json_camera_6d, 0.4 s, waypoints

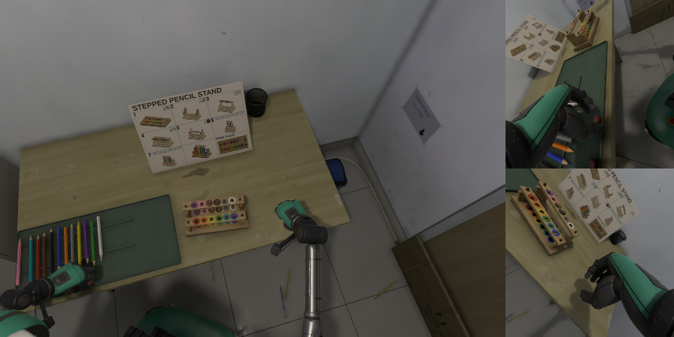R 108 172 1071, 9 38 92, -50 -78 37, 24, tips 15 27 124, 21 66 125, 4 66 126, -13 67 122, -28 69 110. L -548 378 1075, -1 44 90, -70 64 -32, 25, tips 15 -25 125, 24 -66 125, 6 -66 125, -10 -40 66, -21 -39 59. Base. Camera 1937, 1 -44 -90
{"right": {"position": [0.108, 0.172, 1.071], "rotation": [-0.862, 0.494, -0.114, -0.499, -0.784, 0.369], "gripper": 0.024, "thumb": [0.015, 0.027, 0.124], "index": [0.021, 0.066, 0.125], "middle": [0.004, 0.066, 0.126], "ring": [-0.013, 0.067, 0.122], "little": [-0.028, 0.069, 0.110]}, "left": {"position": [-0.548, 0.378, 1.075], "rotation": [0.712, 0.632, -0.307, -0.703, 0.636, -0.318], "gripper": 0.025, "thumb": [0.015, -0.025, 0.125], "index": [0.024, -0.066, 0.125], "middle": [0.006, -0.066, 0.125], "ring": [-0.010, -0.040, 0.066], "little": [-0.021, -0.039, 0.059]}, "base": [0.000, 0.000, 0.000]}

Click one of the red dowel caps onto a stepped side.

{"right": {"position": [0.108, 0.172, 1.071], "rotation": [-0.862, 0.494, -0.114, -0.499, -0.784, 0.370], "gripper": 0.024, "thumb": [0.016, 0.027, 0.124], "index": [0.021, 0.066, 0.125], "middle": [0.004, 0.066, 0.126], "ring": [-0.012, 0.066, 0.122], "little": [-0.028, 0.069, 0.110]}, "left": {"position": [-0.548, 0.377, 1.073], "rotation": [0.712, 0.632, -0.308, -0.703, 0.637, -0.318], "gripper": 0.023, "thumb": [0.015, -0.028, 0.124], "index": [0.024, -0.066, 0.125], "middle": [0.006, -0.067, 0.125], "ring": [-0.010, -0.040, 0.066], "little": [-0.021, -0.039, 0.060]}, "base": [0.000, 0.000, 0.000]}
